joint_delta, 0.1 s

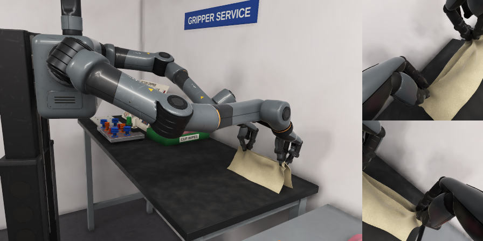R joints 55 34 -45 62 57 -52 6, 760 -166 102, 1 3 -100, 91 42 2, 0, tips 16 36 122, 24 48 124, 6 48 121, -14 43 56. L joints 84 29 -99 77 51 -57 94, 694 -8 99, 1 0 -100, -99 -13 -1, 0, tips 19 -37 122, 24 -52 125, 6 -48 124, -14 -42 56. Torso joints 723. Base. Camera 224 -979 452, 19 95 -24, 98 -19 4

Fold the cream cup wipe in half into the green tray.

R500502501504500497502500t505528487i499482492m500492495r500500500 L501502501503501498500500t503470486i498521491m500515490r500501501 B500500500
